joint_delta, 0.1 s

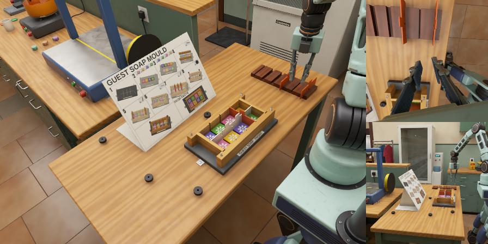R joints 64 26 17 111 -9 45 29, 319 -342 132, 0 1 -100, -95 -33 -1, 28. Torso joints 412. Base. Camera -33 522 774, 56 -44 -70, -69 -72 -10

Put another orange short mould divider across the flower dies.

R500545449435513511574500 B500500500
